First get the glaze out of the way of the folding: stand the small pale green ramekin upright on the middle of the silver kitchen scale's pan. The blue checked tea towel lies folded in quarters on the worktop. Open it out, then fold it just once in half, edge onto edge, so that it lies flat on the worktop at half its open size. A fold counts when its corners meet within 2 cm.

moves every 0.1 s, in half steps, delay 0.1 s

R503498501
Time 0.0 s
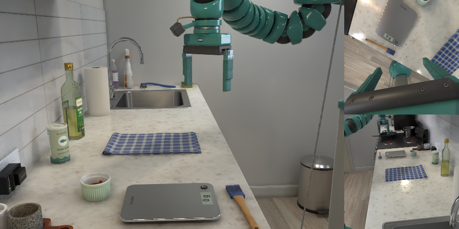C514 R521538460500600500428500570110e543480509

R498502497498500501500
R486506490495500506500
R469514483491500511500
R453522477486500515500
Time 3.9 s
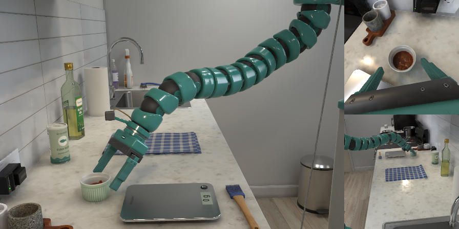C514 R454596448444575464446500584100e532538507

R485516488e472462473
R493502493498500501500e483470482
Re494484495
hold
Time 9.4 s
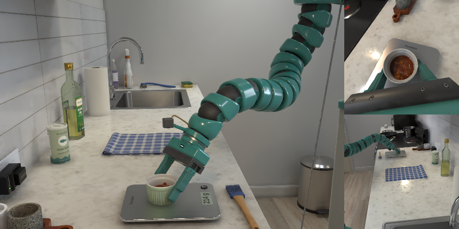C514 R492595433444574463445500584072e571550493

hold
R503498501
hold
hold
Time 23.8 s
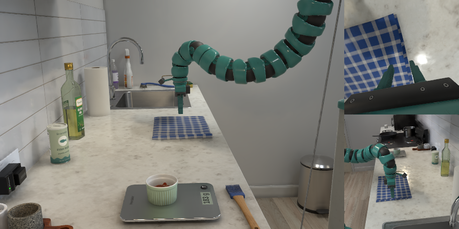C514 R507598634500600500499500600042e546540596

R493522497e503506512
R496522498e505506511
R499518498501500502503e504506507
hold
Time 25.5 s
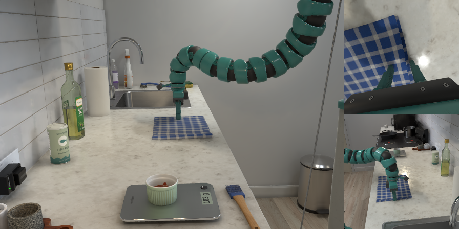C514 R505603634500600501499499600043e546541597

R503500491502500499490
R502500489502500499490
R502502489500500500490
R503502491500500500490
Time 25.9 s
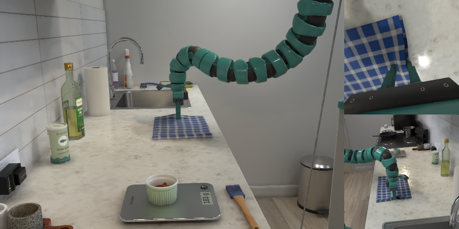C514 R505603632500600501499499600024e546541595

R503502491500500500490
R502502489
hold
hold
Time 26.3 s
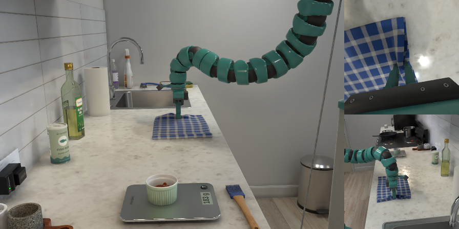C514 R505603631500600501499499600015e546542593

hold
R503500493504498499492
R502500489507498500492
R503500486504500499493
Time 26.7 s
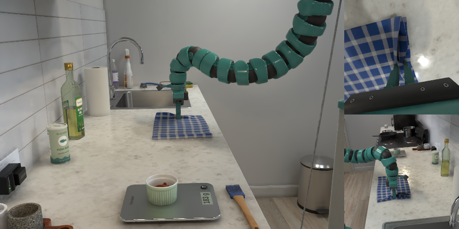C514 R505603630500600503498497600013e546542590

R502500489500500500494
R503500493496500501494
R502498496496500501500
hold
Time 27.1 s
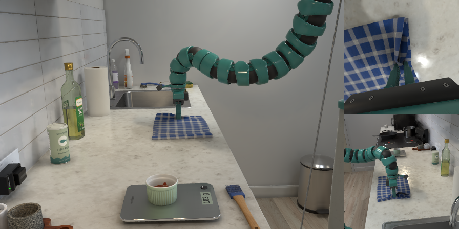C514 R505603629500600502499498600013e546542590

R502496499
hold
R502492499
R502484496498500501500
R503474491
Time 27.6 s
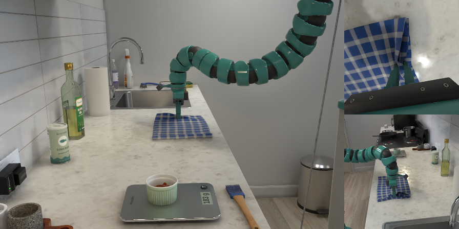C514 R505601628500600501499499600013e546541590

R504470488
R503472486499500498500
R502482492
hold
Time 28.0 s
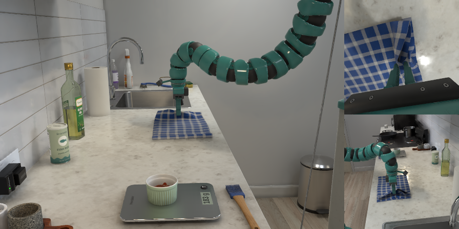C514 R505596626500600500499500600013e544539588

hold
hold
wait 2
R503490491502500503500
R505480482503500505500
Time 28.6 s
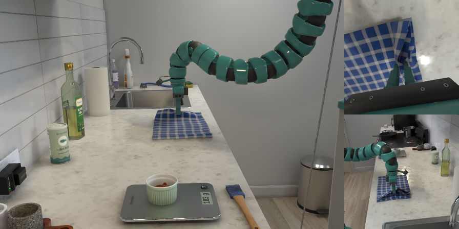C514 R505596626499600501499499600013e544538587

R503468469506500508500
R503460462508500512500
R504466463508500509500
R506476474506500505500
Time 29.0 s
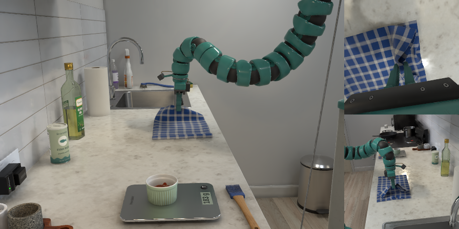C514 R506589619492600506499494600013e545536574

R504486488
R502494496501500502500
hold
hold
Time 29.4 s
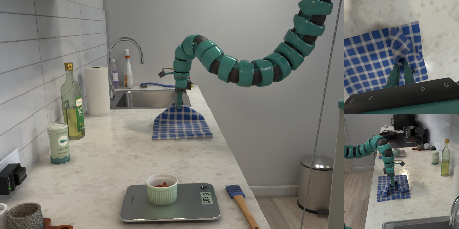C514 R506588618491599507499493600013e545536571

hold
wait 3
R504492488501500502500
R505484472502500503500
R506470448505502504500
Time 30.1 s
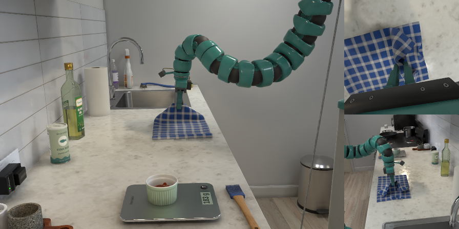C514 R506586615490599508499492600013e545535568

R507460428509502506500
R507456411512502507500
R506458399511502505500
R506462395507500503500
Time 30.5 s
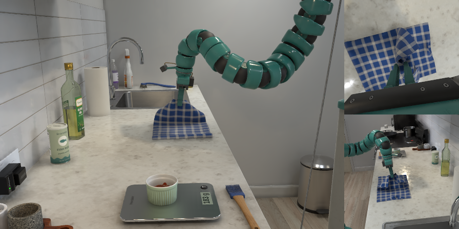C514 R507578598486598514501486599013e548532547

R506468392506500501500
R508472391504502502500
R508476388504502502500
R506480387504500502500
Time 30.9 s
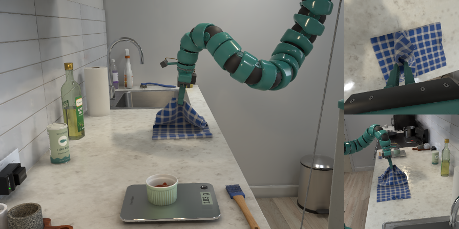C514 R507572575484597518502482598013e554529527

R506482387505500504500
R507486389504500507500
R507488389504500507500
R506490387504502509500
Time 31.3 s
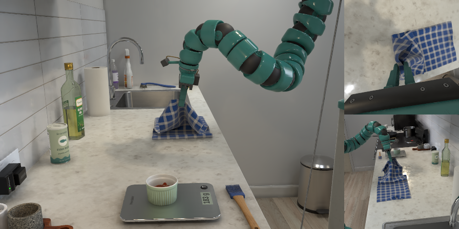C514 R507570551481596522503479598013e563528511

R506492387503502512500
R506496387503500512500
R507498389503500512500
R507500389503502512500
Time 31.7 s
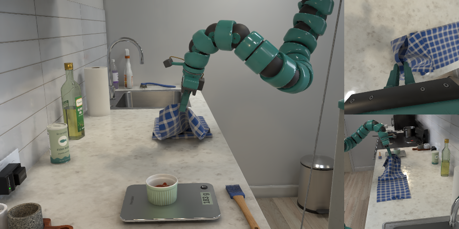C514 R508569528473593525506476597013e574529498

R506504387503502512500
R505512390505500504500
R506522395505500497500
R505530412506502491500
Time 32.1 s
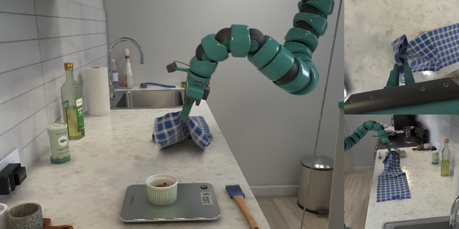C514 R508572505471591530508471595013e578532491

R505534429504502488500
R504538442504500485500e457496505
R502546457502500482500e447488522
R501552473501500480500e433484536
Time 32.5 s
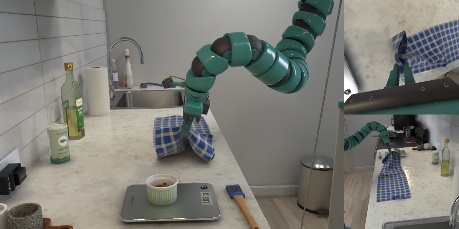C514 R508580492480592534506466594013e571531491

R502560484499500477500e421486551
R504570495499500474500e416498550
R505572497498500475500e418510536
R504554481498500482500e434506513
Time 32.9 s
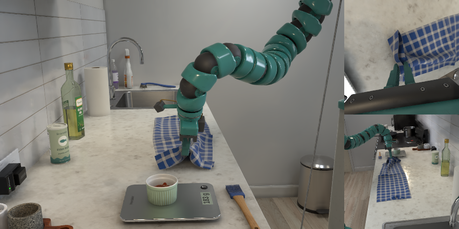C514 R508595489495593535500465594013e555531499

R504534466e450492500
R502516464e462482494
R504508473497500499500e472482495
R503502486
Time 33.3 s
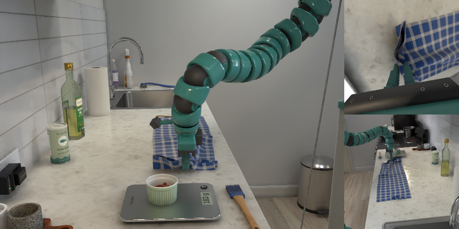C514 R508600483499594535499465594013e547528499

hold
hold
hold
hold
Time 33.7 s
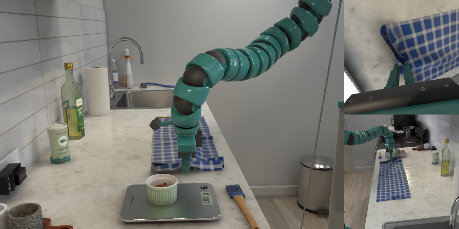C514 R508600482499594534499466594013e547528499

hold
hold
R504498502
hold
hold
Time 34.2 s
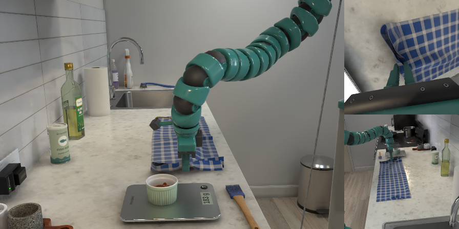C514 R508600483499594534499466594013e547528499

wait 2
R504498502500500500510
hold
R503496501e488490503
Re488488503
R501496502500500500522
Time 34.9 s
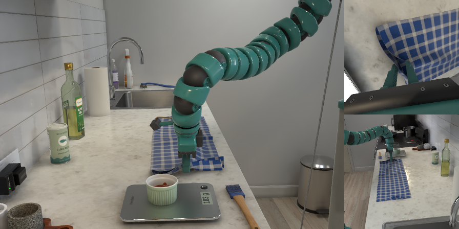C514 R508600483499594534499466594023e546527499

hold
R503498501500500500507e489492502
Re486486505
hold
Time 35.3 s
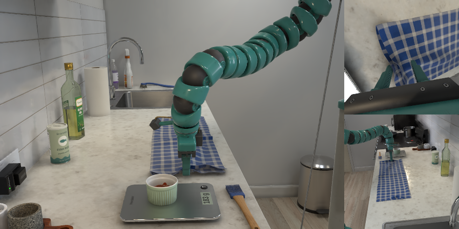C514 R508600483500594534499466594050e545525500

R504498495494500502500e494494509
R504496485488500503500e501494516
R504500478477500506500
R504502473468498507500
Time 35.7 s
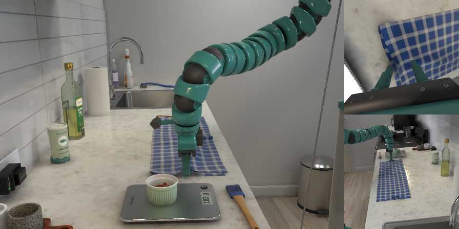C514 R509600480497596527499473596050e545524504

R500496461467496508500e529520529
R497490463476496507500e543536495
R503500486486500505500e558552475
R508508504489502502500e553546481
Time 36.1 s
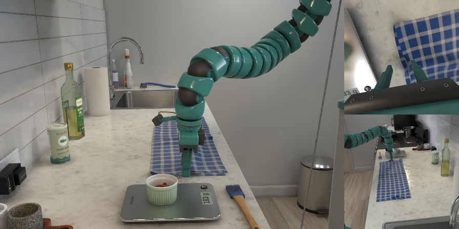C514 R508599474493599509498491600050e554530505

R508508504489502502500e538530491
R504502495488500503500e524516496
R503498483485498506500
R503490476477498509500
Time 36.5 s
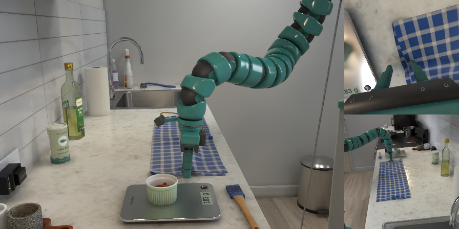C514 R508601473491600499499500600050e561535504

R505472475476498511500
R504450478483500514500e554508466
R509450484491492511500e536504468
R513464491497482507500e525506476
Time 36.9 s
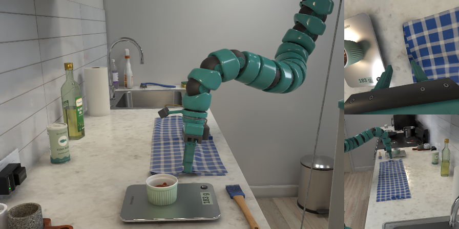C514 R509593469483598486496513599050e571536498

R518484502502472503500
R522494507506466501500
R524502510507462500500
R525502512507462500500
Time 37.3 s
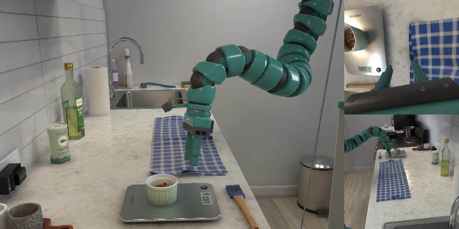C514 R513592470485598485473511596050e574537496

R525502512507462500500
R525502512507462500500
R524502510507462500500
R523502513507462500497
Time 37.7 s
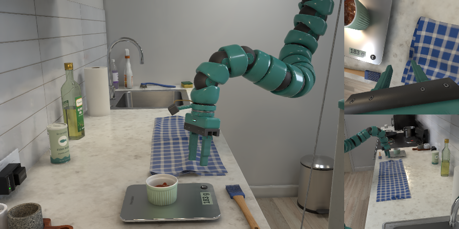C514 R518592472490598486448507585050e577538496

R522504514507462500500
R523504513507462500500
R525504512508462497500
R526504514508462497500
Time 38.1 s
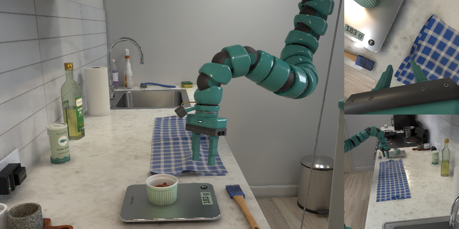C514 R522594475494599488427503568047e579538495

R525502512507462500500
R525502512507462500500
R523502513507462500500
R525504515507462500500
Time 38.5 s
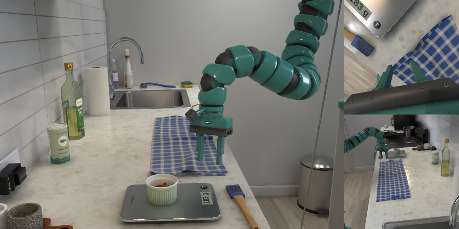C514 R526594478497600492411501545047e581539494

R523504516507462500500
R525504515506462498500
R523504513506462498500
R523504513507462500497
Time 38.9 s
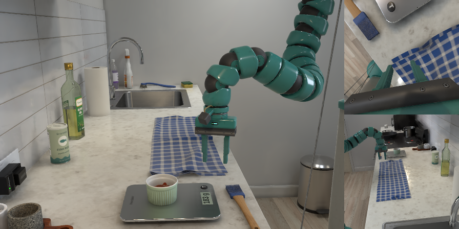C514 R531596481499600496402500519047e584540494

R521502513507468500500
R517502510507474500500
R512500507504482499500
hold
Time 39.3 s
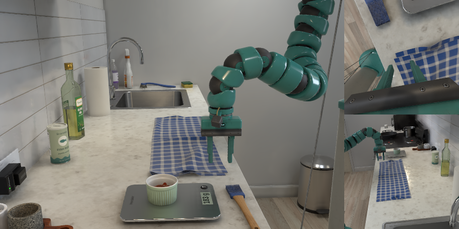C514 R534596483500600500400500499044e587539493

hold
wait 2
R506508501
R508516504
R507522507
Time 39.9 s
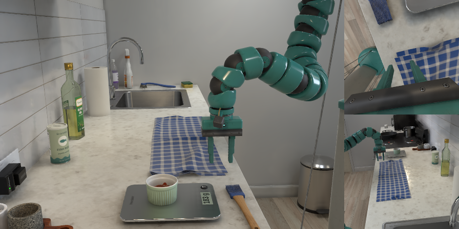C514 R534598483500600500400500499044e588540493

R506524505
R505522504499500498500
R504518502
R503510501500500500500
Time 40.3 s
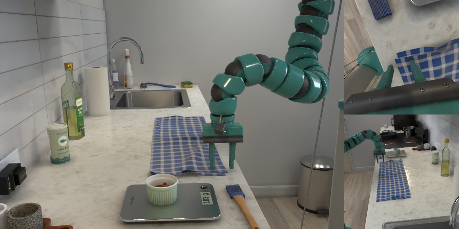C514 R535602484501600500400501499044e588543494

hold
hold
hold
R500502500500500500494
R498502501500500500486
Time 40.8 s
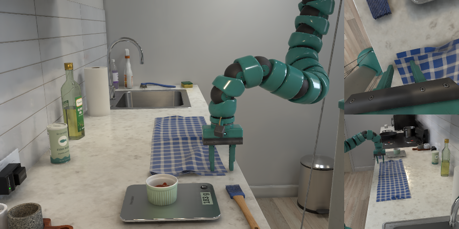C514 R535603484500600500400500499044e588543494

R494502502
R494502502502500499491
R493502500
R494502499499500498490
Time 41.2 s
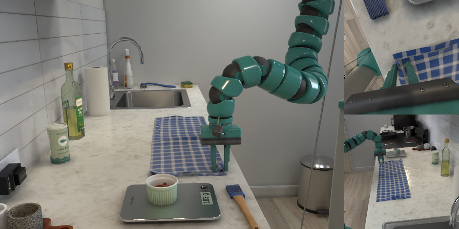C514 R533603484501600500400501499023e586544495

R493502500499500498490
R494502502500500500503
hold
hold
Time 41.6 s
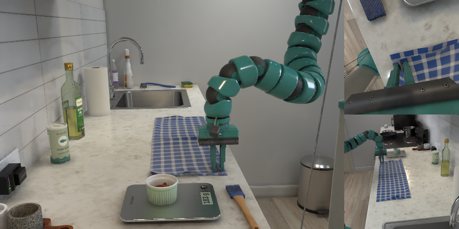C514 R532603484501600500400501499013e584544495

hold
hold
hold
hold
R497500502501500497492
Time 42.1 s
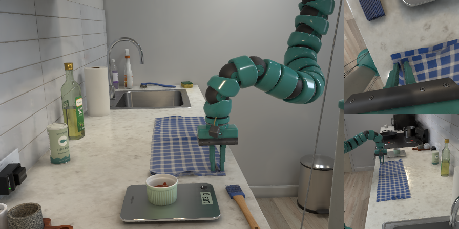C514 R532603484501600500400501499015e584544495

R493500500500500493492
R491500501499500496492
R494500502501500502500
R498500501501500504500
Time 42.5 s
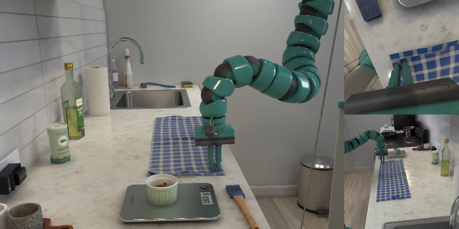C514 R530603484503600500400503498005e581543496

R501498502501500504495
hold
R503496501
R502496499
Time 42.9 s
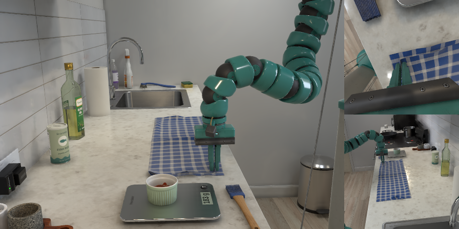C514 R530603484501600500400501498003e582543496

R502494499
R497484499
R493474500499500503500
R491472501
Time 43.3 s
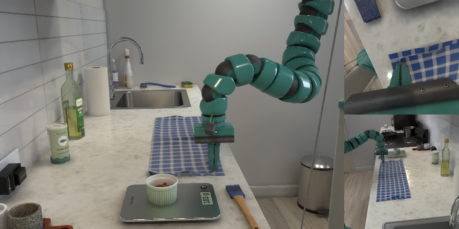C514 R528600484501600500400501499003e581542495

R493474500
R496482501
hold
hold
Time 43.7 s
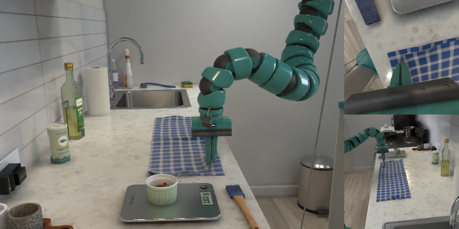C514 R527597484500600500400500499003e580540495

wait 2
R493488500496502505500
R483476500492502513500
R468460500486502522500e513498501
R458448499482502527500e513494505
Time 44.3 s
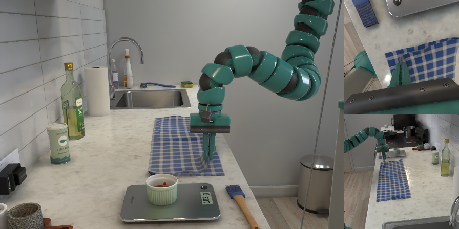C514 R523592484492600494400492500003e581539495

R453440498480504531500
R450442498478504532500
R447442497480504531500
R443446498484504526500
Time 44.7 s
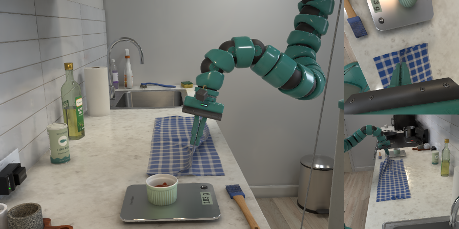C514 R512580484471594480404471505003e584536496

R431444498490506517500
R418442500494506509500
R408446500496506505500
R402454499498508504500
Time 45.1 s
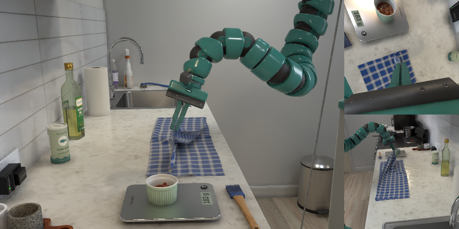C514 R495569484462590478407464511003e571531499

R404470498500508500500
R406486496502506496500
R414504498504504492500e381486557
R420518499505504489500e380486555
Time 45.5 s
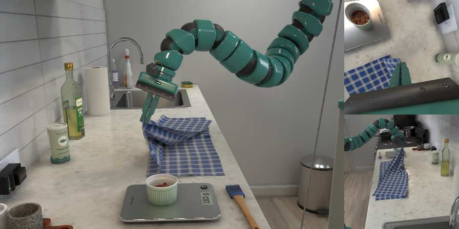C514 R475567483464592482407466514003e548527509

R425524500505506489500e387476548
R435528503503506491500e406470540
R445528504503506493500e422468524
R452530501503504493500e436464512
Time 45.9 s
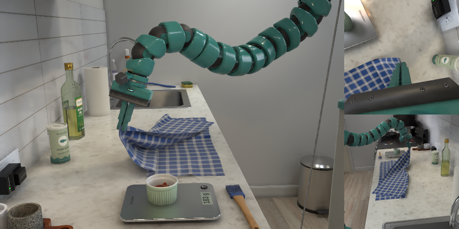C514 R460573484471595487405473516003e528521517

R446540498496504508500e456494510
R436552498490502524500e487536513
R434568499485500535500
R440576497484500537500
